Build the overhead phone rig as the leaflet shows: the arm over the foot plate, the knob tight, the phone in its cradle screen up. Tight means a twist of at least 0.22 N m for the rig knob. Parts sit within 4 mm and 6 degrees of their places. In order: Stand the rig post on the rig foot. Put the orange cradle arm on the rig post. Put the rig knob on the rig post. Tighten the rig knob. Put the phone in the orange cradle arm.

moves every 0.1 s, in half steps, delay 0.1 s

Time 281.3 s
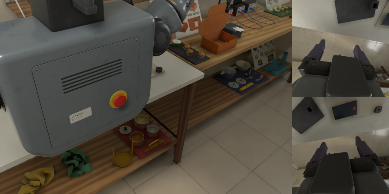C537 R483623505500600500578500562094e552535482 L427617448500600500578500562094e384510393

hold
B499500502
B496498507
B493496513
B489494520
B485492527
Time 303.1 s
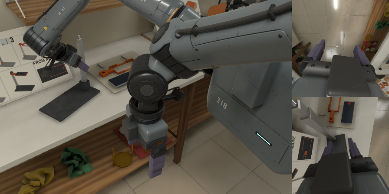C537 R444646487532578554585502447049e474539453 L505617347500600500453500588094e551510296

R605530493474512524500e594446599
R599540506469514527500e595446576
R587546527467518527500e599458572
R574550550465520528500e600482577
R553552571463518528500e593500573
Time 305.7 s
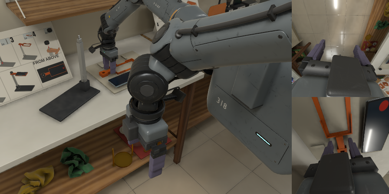C537 R460686544500600500565500424049e502568495 L505617347500600500453500588094e551510296

R500512500
hold
hold
R500498500500502500460
R500500500500502500460
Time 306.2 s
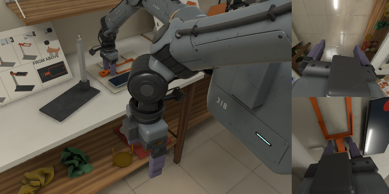C537 R460687544500600500565500424049e501569495 L505617347500600500453500588094e551510296

R500500500500500500460
hold
hold
R500500500500500500466
hold
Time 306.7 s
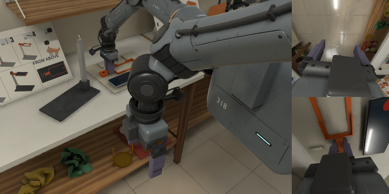C537 R460687544500600500565500424021e501569495 L505617347500600500453500588094e551510296

hold
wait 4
R500484500
R502468500
R507464493
R514466479
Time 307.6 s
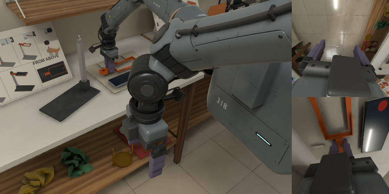C537 R461682543500600500565500424021e502563494 L505617347500600500453500588094e551510296

R528460457500508500500
R538450437500520500500
R541442424500538500500e547410490
R541438420500554498500
R535438423498562498500
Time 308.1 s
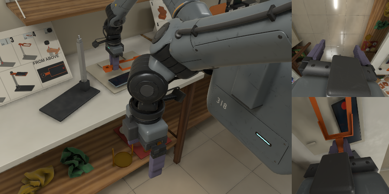C537 R471668526500600501542501409021e512541492 L505617347500600500453500588094e551510296

R527440431498568500500
R519440435500570498500
R513438434500570498500
R505434436498570500500
R500432439498570500500
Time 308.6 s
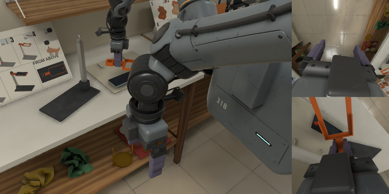C537 R476649506499600500471500404021e527526488 L505617347500600500453500588094e551510296

R492430442500570498500
R484430444500570498500
R475430448498570500500e525488495
R466430454498570500500e523512514
R455430462500570498500e510534529
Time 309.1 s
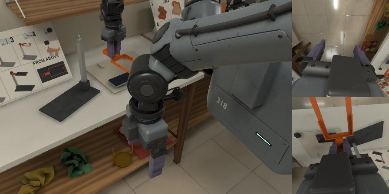C537 R471631493499600500422499438021e537522486 L505617347500600500453500588094e551510296

R448432468500570498500e486528519
R441436473500570500500
R434442479500570500500
R428448486500570500500e439496484
R421452494500568500500e432494477
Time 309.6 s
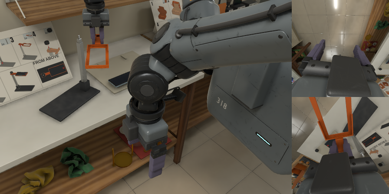C537 R454614486500600501400500501021e527525487 L505617347500600500453500588094e551510296

R412460500498566500500e421490465
R405468505498562500500e411490455
R404488512500548500500e408504458
R415510513500532502500e418520468
R445524511500516502500
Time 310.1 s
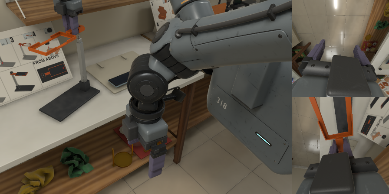C537 R429608488500600500413500550021e503526476 L505617347500600500453500588094e551510296

R477526507500506502500
R493518504
R496512501
hold
hold
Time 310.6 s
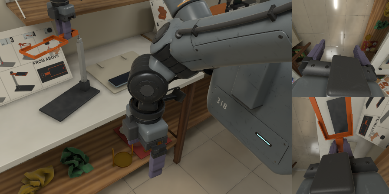C537 R426613489499600500415500552021e500529477 L505617347500600500453500588094e551510296

hold
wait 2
R507502513
R515504525
R521510532
R519518533
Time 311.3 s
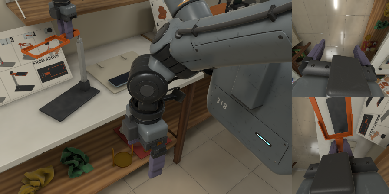C537 R428614492499600500414499552021e502529479 L505617347500600500453500588094e551510296

R513526522
R504530507
R500528500
R500524500
R500522500
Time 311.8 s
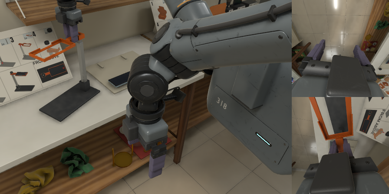C537 R430621496500600500414500552021e503533482 L505617347500600500453500588094e551510296

R500520500
R500512500
R500504500
hold
hold
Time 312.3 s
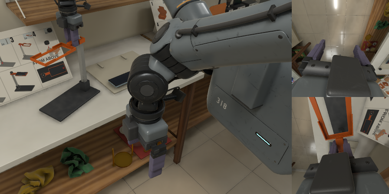C537 R430624496500600500415500552021e503535483 L505617347500600500453500588094e551510296

R500502500500500500529
hold
hold
hold
hold
hold
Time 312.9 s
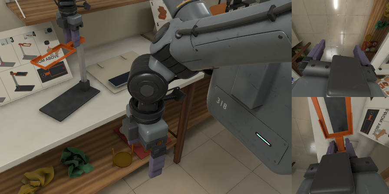C537 R430624496500600500415500552046e503535483 L505617347500600500453500588094e551510296

hold
hold
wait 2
R500482500500500500514
R500462500
R500444500
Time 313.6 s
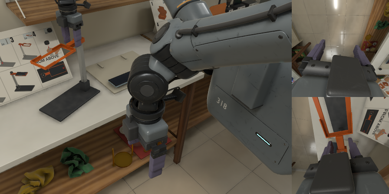C537 R430620496500600500415499552054e503533482 L505617347500600500453500588094e551510296

R505436503
R519442514
R538458527
R564486542
R582512552
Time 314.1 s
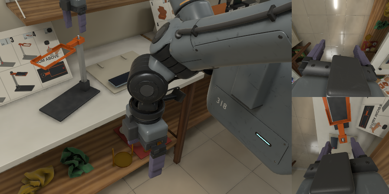C537 R439608502499600500415499552064e512526482 L505617347500600500453500588094e551510296

R591530557e576500533
R591540557
R589546555
R589550553500498500500
R589552553500488500500
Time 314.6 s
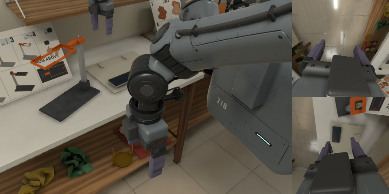C537 R464619517499600500414499551064e532528490 L505617347500600500453500588094e551510296

R588554551500472500500
R586554552502446500500
R586556550502422500500
R586558550502412500500
R585558548502408500500
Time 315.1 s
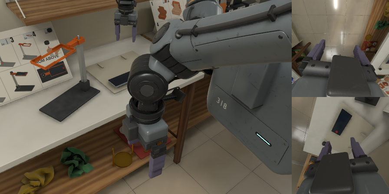C537 R488635532499600500400499497064e543528491 L505617347500600500453500588094e551510296

R585560548502408500500
R583562546502408500500
R583566544502406500500
R580568543502410500500
R578572543502424500500
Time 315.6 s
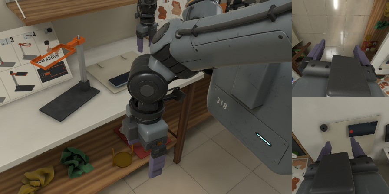C537 R511653544499600501439501421064e542531493 L505617347500600500453500588094e551510296

R574578540502442500500
R562582532502468500500
R546582523
R525566513500498500500
R511546506
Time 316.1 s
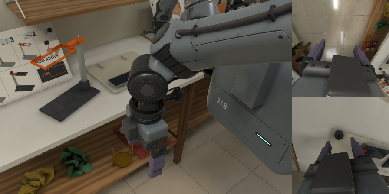C537 R526676552499600501464501407064e541546501 L505617347500600500453500588094e551510296

R503522504
hold
R500500500
hold
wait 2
R500502500500506500500
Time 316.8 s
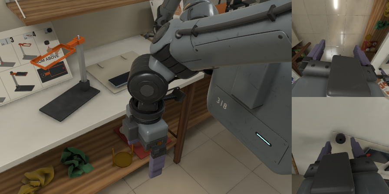C537 R526677553500600501464501407064e540549501 L505617347500600500453500588094e551510296

R500504500500512500500
R500508500498520500500
R500512498498528498500
R500518498498528498500
R498522500498522498500
